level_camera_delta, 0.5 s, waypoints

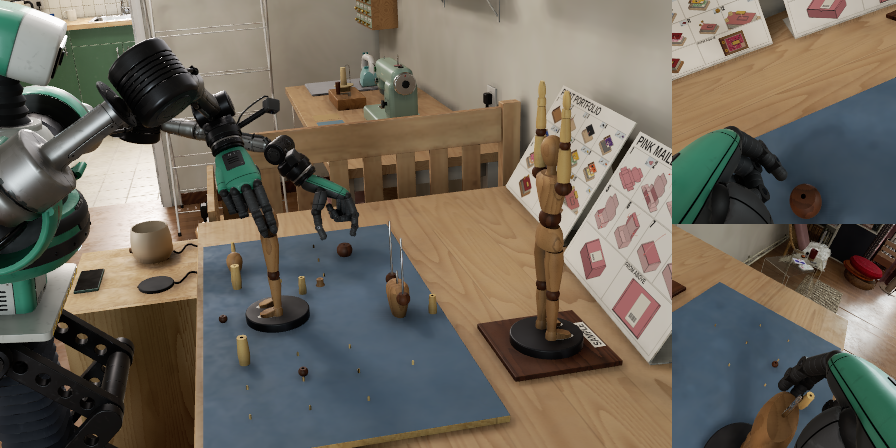R -161 471 1268, 24 97 5, 21 0 -98, 74, tips 15 2 124, 23 92 126, 6 91 125, -10 41 63, -22 40 56. L -39 617 1552, 5 94 -34, -99 0 -16, 33, tips 15 -14 124, 15 -79 126, 6 -44 74, -10 -40 66, -21 -39 59. Base. Camera 679, -3 36 93, 100 7 0

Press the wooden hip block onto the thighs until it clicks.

R498482500500500500499t500501500i500500500m500500500r500499503l500500503 L499500499500500500499t500500500i500500500m500500500r500500500l500500500 B500500500
